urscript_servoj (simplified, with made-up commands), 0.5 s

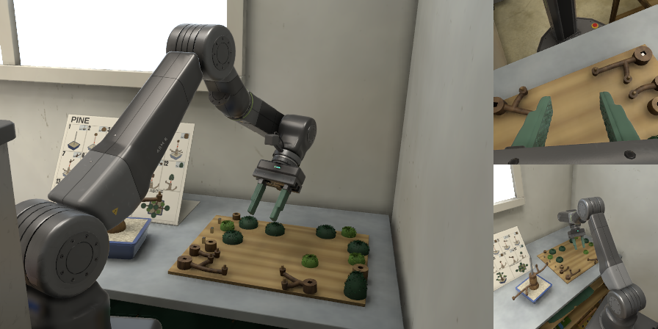R joints 29 60 54 2 108 2, 473 -293 139, -59 35 -73, 51 86 0, 50. Torso joints 465. Base. Camera -518 -308 555, 95 5 -29, 6 -100 2
servoj([0.4993, 1.0535, 0.9506, 0.0274, 1.8925, 0.0312])
rq_move(140)
set_torso([0.465])
set_base([0.000, 0.000, 0.0000])

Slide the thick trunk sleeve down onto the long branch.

servoj([0.5972, 1.1846, 0.8097, -0.2785, 1.8397, -0.3788])
